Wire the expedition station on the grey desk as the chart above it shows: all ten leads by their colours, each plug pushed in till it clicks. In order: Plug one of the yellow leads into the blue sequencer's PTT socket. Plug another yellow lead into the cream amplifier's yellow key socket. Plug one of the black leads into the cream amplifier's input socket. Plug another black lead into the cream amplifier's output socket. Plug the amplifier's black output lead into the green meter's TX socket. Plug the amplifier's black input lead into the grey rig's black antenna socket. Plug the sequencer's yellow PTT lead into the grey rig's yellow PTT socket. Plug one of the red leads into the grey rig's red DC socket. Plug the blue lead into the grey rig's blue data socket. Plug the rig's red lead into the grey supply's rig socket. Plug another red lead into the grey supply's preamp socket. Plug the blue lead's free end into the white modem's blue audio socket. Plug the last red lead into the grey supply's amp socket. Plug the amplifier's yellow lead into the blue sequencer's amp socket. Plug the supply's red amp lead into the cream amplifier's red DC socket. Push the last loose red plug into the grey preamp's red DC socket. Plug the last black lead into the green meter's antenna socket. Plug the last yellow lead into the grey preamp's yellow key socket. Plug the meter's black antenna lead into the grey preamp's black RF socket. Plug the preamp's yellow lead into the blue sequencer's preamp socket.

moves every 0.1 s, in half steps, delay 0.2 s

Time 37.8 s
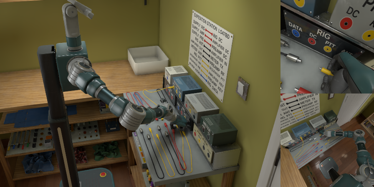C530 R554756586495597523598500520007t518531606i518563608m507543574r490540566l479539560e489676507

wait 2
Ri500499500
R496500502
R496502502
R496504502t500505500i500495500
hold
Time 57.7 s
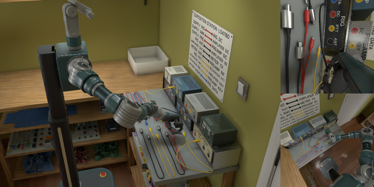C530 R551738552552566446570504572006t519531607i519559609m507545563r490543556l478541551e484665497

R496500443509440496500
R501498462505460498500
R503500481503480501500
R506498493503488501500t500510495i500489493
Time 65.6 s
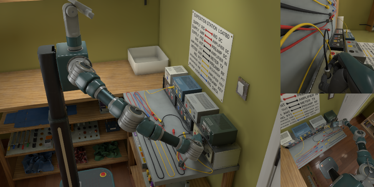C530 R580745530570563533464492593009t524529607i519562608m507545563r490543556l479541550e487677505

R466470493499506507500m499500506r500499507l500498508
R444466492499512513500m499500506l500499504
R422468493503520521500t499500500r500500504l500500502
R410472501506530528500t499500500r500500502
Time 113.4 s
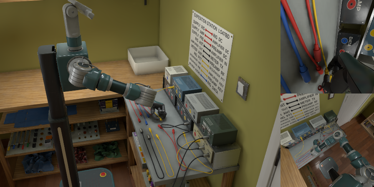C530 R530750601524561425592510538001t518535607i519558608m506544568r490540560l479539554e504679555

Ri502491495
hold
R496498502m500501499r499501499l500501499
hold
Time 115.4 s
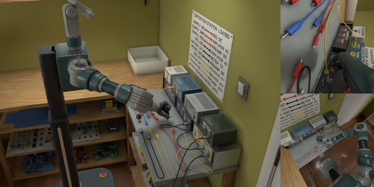C530 R544740595577564492502510600002t518534606i519558608m506545563r490543556l478542551e496656510

R530490498501482502500t501509496i501492496
R521496502t501505497i500495497
R511498504t501504498i500496498
hold
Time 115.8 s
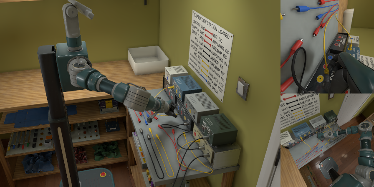C530 R552736594576564511478509597002t518534606i519558608m506545563r490543556l478542551e494652506

hold
hold
R504506505501500497500
R511516506500498496500
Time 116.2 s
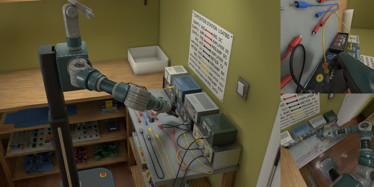C530 R554736594576564512478509597002t518534606i518558608m506545563r490543556l478542551e495652507

R519528507500496496500
R526532508502494495500
R520530506502494495500
R512520503
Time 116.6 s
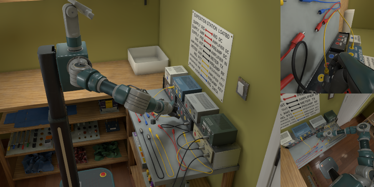C530 R556739595577562513476509597002t518534606i518558608m506545563r490543556l478542551e495657508

R505508502
R499502503
hold
hold
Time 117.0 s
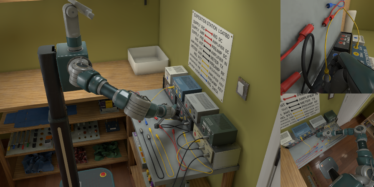C530 R560744595578561515474509596002t518534606i518558608m506545563r490543556l478542551e494665509

R503498503
R509498505
R511498506
R511496506
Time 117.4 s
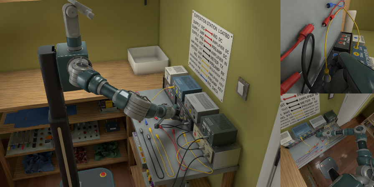C530 R561744596578561515474509596002t518534606i518558608m506545563r490543556l478542551e494665509

R511496504
R510498502t499506497i501495498
Rt499506497
Rt500505498
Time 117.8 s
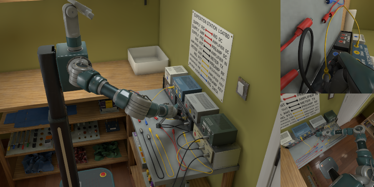C530 R563744596578561516474509596002t519534606i518557607m506545563r490543556l478542551e495665511

Rt500505498i501494497
Rt500506497i501493496
R501498502499498498500t501509495i502490494
R503496503t502516491i504485490m500500501r500500501l501499501
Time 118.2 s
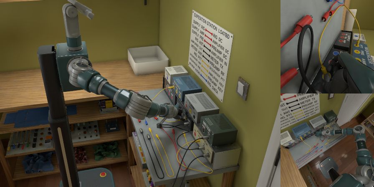C530 R564744596578561516474509596001t518535605i518557608m506545563r490543556l478542551e495665511

R508496503500496500500t502520488i504481486
R513494505500494500500
R518492505500494500500t502521487i505479485m500500499r500500499l500500499
R523492507499494498500
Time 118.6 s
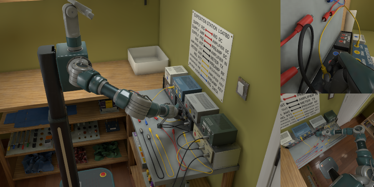C530 R564744597578561517472509596000t519536605i518557608m506545563r490543557l478541552e495665511

R517498508t501516491i503484490
R518496505500498500500t502516491
R517492503t502517490i504483489r500501500
R499500503500500500500t502518488i504482487
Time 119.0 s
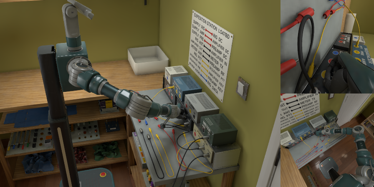C530 R567744598577560521468510594000t519542603i520551605m506545563r490543556l479541550e496666513

Rt502519488
Rt502519487i504481486
Ri504482486
hold
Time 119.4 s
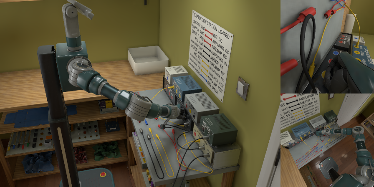C530 R566744598578559521467509594000t519542604i519551607m506545562r490543556l478541550e495668512

Rt502518486
R494496501t502514489i504487488m500500502r500499501l500500501
R484496498t500501497i501501496m500500504r500500503l501499503
R474498496500502500500t499487502i499514501m500499509r500498508l501498507
R466498493501504502500t498484501i498517502m500499506r500498505l500498505
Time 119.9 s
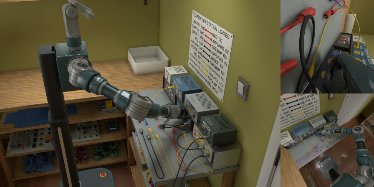C530 R566744598578559521467509594000t519542605i519551607m506545563r490543556l478541551e495667512

R470498492502518505500t499486503i498513503m500500506r500499503l500499503
R477498493505538511500m500500504r500500502l500500502
R480500494507550515500t500499501i499500500r500500502
R481500493507552515500i500499500r500500502
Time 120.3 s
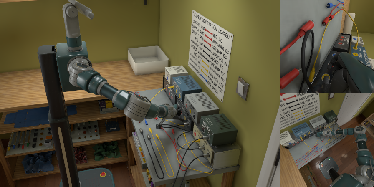C530 R561744596578561517473508596012t517528605i518567608m507544571r490541563l478539556e494665509

R483500492506548513500t500501500r500500502l500500502
R486500493505540511500t500501500i500499500r500499501
R489498496503526507500r500499501
Rt500501500
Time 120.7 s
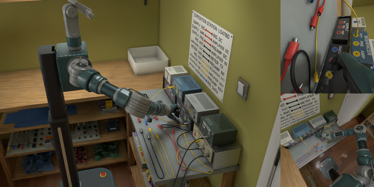C530 R557744593572569492510501600013t517527606i518567608m506544574r490541565l479539558e495663510

Ri500499500
Rt500501500
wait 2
R504502498502504505500
R510506493503510512500
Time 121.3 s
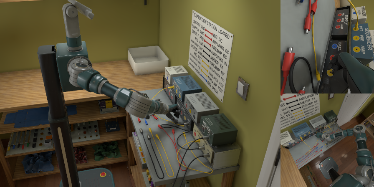C530 R556744592569571485521500598011t518529606i517565608m507544574r490540566l478539560e496663511

R517510488504516518500
R520512487505518522500
R519510489506516519500
R514506492505512515500
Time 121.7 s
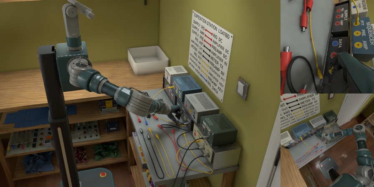C530 R558746590561577482528500596011t518529606i517565608m507544574r490540566l478539560e497662512

R506502495
Rt499501500
R504502498
hold
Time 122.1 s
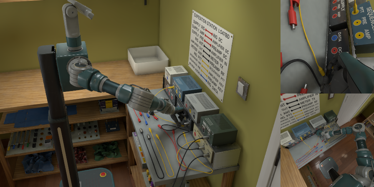C530 R560748588551584480536500593011t518528606i517565608m507544574r490540566l479539559e499659515

hold
R500504500498498495500t498501500
R496506502497496488500e497514497
R491506504497494484500
R490504507495494480500
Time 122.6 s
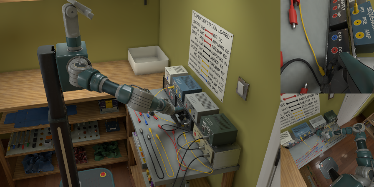C530 R560748588553583480536500593011t518528607i517565608m507544574r490540566l479539559e498660514

R489506505495492480500t499502500
R489508505495492480500
R486508504495494480500t501501500
R487506506495494480500
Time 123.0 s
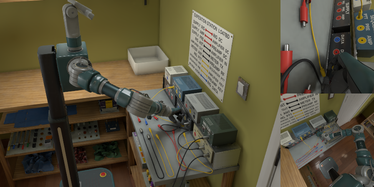C530 R559749589564574480532499595010t516529607i517565608m507544574r490540566l478539560e497665513

R489506505496494482500t501499500
R492506506497496488500
R495508502498498495500
R498510501
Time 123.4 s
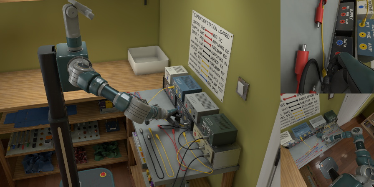C530 R558751590574564480527498596010t517530607i517565608m507544574r490540566l478539560e494672512

R498510501
R497510503
R496510502
R498498501
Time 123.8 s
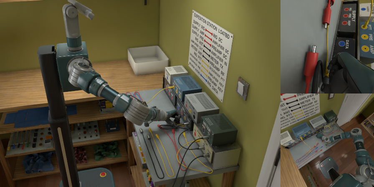C530 R557753590576562480526498596010t517529607i517565608m507544574r490540566l478539560e494674512

Rt503499500
hold
hold
hold
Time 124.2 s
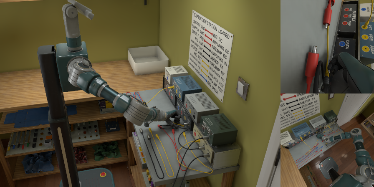C530 R557753590576562480526498596010t517529606i517565608m507544574r490540566l478539560e494674513

hold
Rt501502501i500497500
R498498501502500510500t501503499i501496498
R498498501506500519500t500502500i500498499
R498500501505500515500t501503499i501496499l500500499
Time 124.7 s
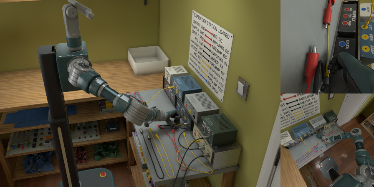C530 R557753590575563480526499596010t517529606i518564608m507544574r490540566l478539560e494674513

R498504501t501507497i501493497m500500497r500500497l501500497
R499508503t501500500i500499500m499500500r499500500l501500500
R498498501t501499501i499503501m500500501r500500501l500500501
Rt502497503m500500502
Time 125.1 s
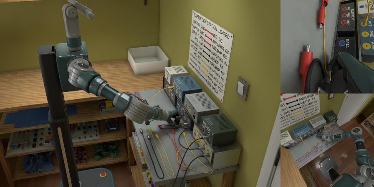C530 R557754590569570482527498596002t516534604i519558606m507544572r490540564l479539558e494671512

hold
R498500501t502497502
hold
Rt501497502
Rt501497502i500501500
